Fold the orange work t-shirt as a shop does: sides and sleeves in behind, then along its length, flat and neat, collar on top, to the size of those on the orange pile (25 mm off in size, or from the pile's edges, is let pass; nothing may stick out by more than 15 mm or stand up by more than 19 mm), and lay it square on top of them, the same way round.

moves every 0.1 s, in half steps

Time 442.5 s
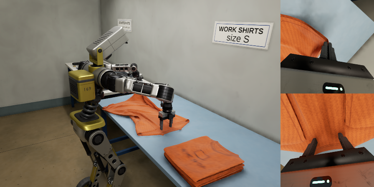C520 R548685567500600500586500551070e533597505 L502658705527595518573468560002e415609692

L524510522510512492500
L525510520509512494500
L525512520509512494500
L524512518508512491500
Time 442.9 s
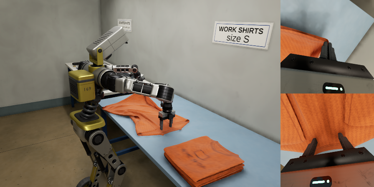C520 R548685567500600500586500551070e533597505 L507660710534592521576460551002e417610691

L524512515508508491500
L524512515508506491500
L524514515508504491500
L522514514506500490500
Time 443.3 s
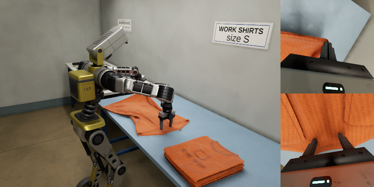C520 R548685567500600500586500551070e533597505 L512663713541588524576452544002e418612691

L523516512505500492500
L522518514505500492500
L522520514506500490500
L521520511506500490500
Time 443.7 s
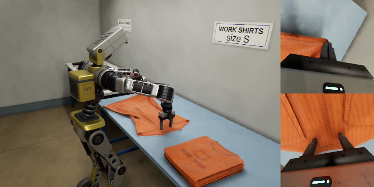C520 R548685567500600500586500551070e533597505 L517667716547584528572445542002e420615689

L520522513506500490500
L520522513506500490500
L521524511506500490500
L521526511506500490500
